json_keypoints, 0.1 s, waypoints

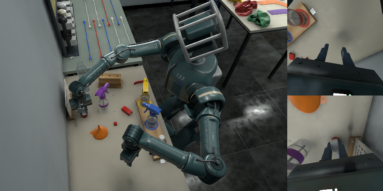R 617 -51 47, 1 0 -100, 98 18 1, 20. L 423 347 191, 0 0 -100, 74 68 0, 42. Base. Camera 514 711 1087, -20 -60 -78, -96 26 4
{"right": {"points": [615.9, -50.1, 167.3, 597.4, -54.2, 47.2, 636.6, -46.9, 47.5]}, "left": {"points": [423.3, 346.5, 310.8, 446.1, 367.9, 190.9, 400.5, 326.1, 190.7]}, "base": [0.0, 0.0, 0.000]}

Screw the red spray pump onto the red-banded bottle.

{"right": {"points": [616.0, -50.1, 167.7, 607.3, -52.3, 47.6, 627.0, -48.7, 47.8]}, "left": {"points": [422.2, 347.5, 310.8, 445.9, 367.5, 190.8, 400.4, 325.6, 190.8]}, "base": [0.7, 0.3, 0.000]}
